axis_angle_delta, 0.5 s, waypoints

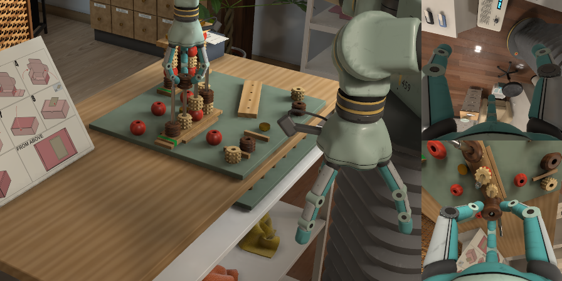R 475 -450 171, 0 0 -100, 10 99 0, 33, tips 0 -25 146, 21 12 146, -21 12 146. L 390 357 310, 0 0 -100, 0 -100 0, 142, tips 0 82 147, 71 -41 147, -71 -41 147. Base. Camera 731 1064 826, -19 -86 -48, -98 19 3

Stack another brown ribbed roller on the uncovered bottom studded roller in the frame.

right position: 0.0 0.0 -7.9; rotation: 0.71 -0.65 -0.28 0.1; gripper: 1.8; thumb: 0.0 1.6 -0.7; index: -1.9 -1.2 -1.0; middle: 2.0 -1.1 -1.0
left position: 0.0 0.0 0.0; rotation: 0.14 0.99 0.07 0.1
base: 0.0 0.0 0.0
